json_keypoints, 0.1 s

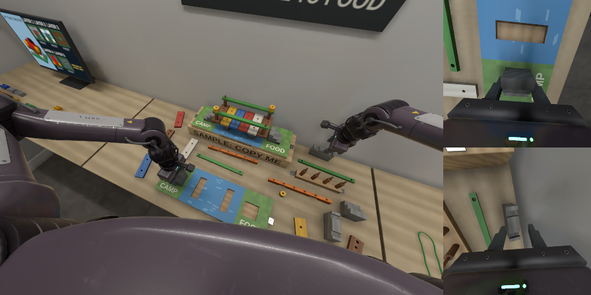R 573 -428 94, 31 -12 -94, 88 -34 33, 47. L 350 230 46, -1 -1 -100, -96 27 0, 56. Base. Head 8 56. Camera 126 9 656, 55 8 -83, 13 -99 0
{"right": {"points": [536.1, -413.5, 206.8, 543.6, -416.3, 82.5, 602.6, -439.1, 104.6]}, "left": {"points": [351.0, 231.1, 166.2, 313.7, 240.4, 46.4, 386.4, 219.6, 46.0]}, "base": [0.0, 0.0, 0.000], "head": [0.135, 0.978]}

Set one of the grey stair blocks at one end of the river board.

{"right": {"points": [536.3, -413.7, 206.9, 543.8, -416.4, 82.5, 602.8, -439.2, 104.6]}, "left": {"points": [351.6, 230.7, 171.1, 318.9, 238.5, 51.3, 382.0, 220.6, 50.9]}}
